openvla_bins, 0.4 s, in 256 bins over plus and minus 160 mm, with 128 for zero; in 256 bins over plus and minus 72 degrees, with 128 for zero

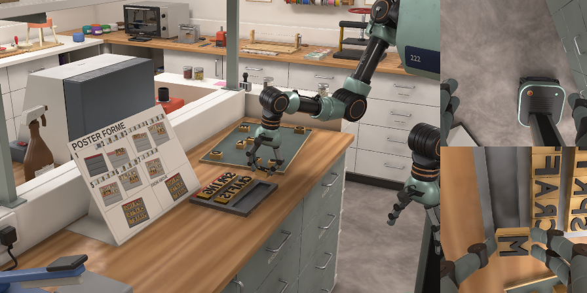R 139 71 1737, -10 91 41, -86 -29 41, 37, tips 0 -28 145, 12 27 146, -12 27 146. L 466 206 1286, 0 93 36, -53 -30 79, 126, tips 0 75 145, 12 -74 147, -12 -74 147. Base. Camera 760, 0 -93 -36

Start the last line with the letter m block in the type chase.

129 142 128 129 127 128 46 128 128 128 128 128 128 128 128 128 128 128 128 128 128 128 255 128 128 128 128 128 128 128 128 128 128 128 128
